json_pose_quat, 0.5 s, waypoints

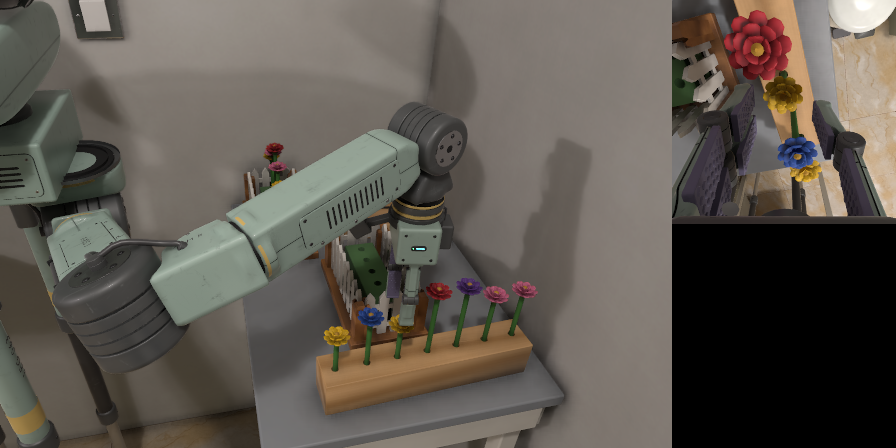R 663 -217 179, 0 0 -100, -22 -97 0, 45. Camera 432 -716 662, 21 81 -55, 97 -23 3
{"arm": {"position": [0.663, -0.217, 0.179], "rotation": [0.001, 0.994, -0.113, 0.001], "gripper": 0.045}}

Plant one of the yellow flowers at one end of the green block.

{"arm": {"position": [0.663, -0.216, 0.143], "rotation": [0.000, 0.994, -0.113, 0.001]}}
